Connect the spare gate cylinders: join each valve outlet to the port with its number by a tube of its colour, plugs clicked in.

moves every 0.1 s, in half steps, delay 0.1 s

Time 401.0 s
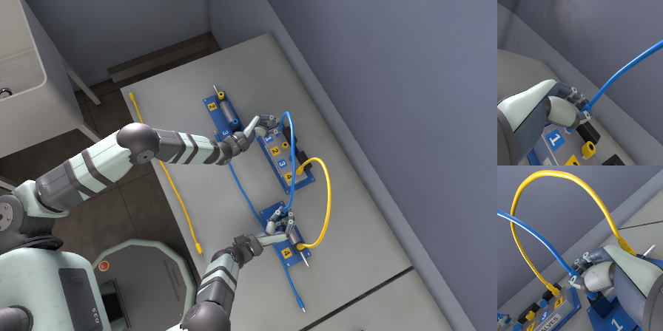C572 R539726288534501594594498466008t513530604i521550606m506550605r492535547e488666223 L535727356600508498498498400008t512471604i520451605m505450605r492464547e446668316

hold
hold
hold
R500496498
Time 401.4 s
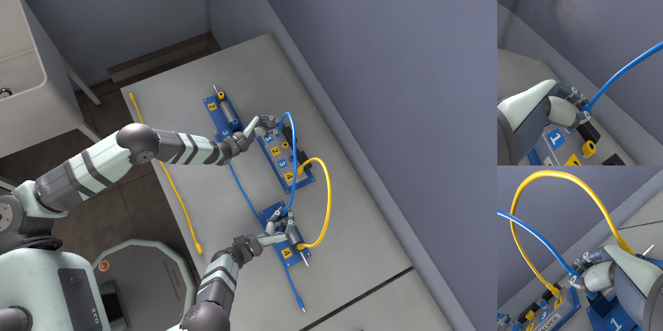C572 R539726288534501594594498466008t513530604i521550606m506550605r492535547e488666223 L535727355600508498498498400008t512471604i520451605m505450605r492464547e446669316

hold
R500498496
hold
hold
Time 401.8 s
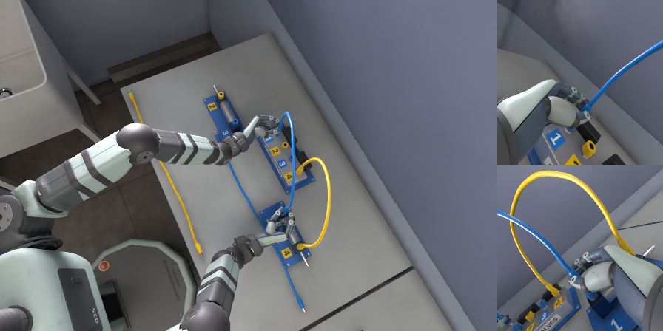C572 R539726288534501594594498466008t513530604i521550606m506550605r492535547e488666223 L535727355600508498498498400008t512471604i520451605m505450605r492464547e446669316

hold
R496500498 L498500502
R494502496 L498502504
R496504496 L496506502
R498508498 L496508498
